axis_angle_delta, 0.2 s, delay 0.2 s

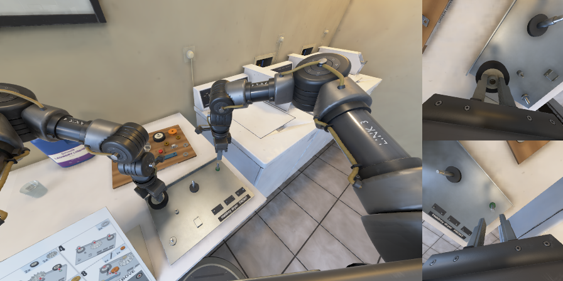R 545 -79 128, 0 0 -100, 100 1 0, 31. L 394 179 81, 0 0 -100, -60 -80 0, 23. Base. Camera 132 -7 613, 72 -6 -69, -9 -100 0

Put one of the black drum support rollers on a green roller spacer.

right position: 0.0 0.0 0.0
left position: 0.0 0.1 -2.7; rotation: -0.21 -0.94 -0.28 0.1; gripper: 1.5
